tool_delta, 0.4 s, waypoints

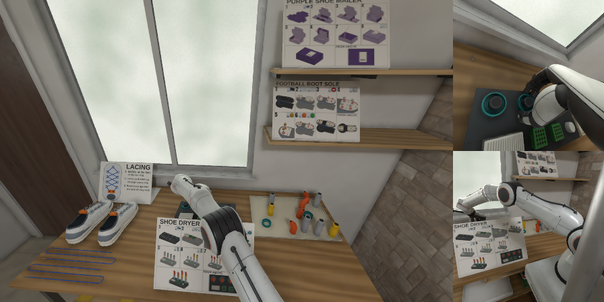R -167 772 764, -1 100 1, 55 0 84, 51, tips 22 29 177, 34 100 178, 8 102 178, -14 61 79, -31 60 72. Base. Camera 853, 0 46 89, 100 0 0

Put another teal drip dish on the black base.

R496502477500500500518t500492500i500510500m501511500r500498505l500498504 B500500500
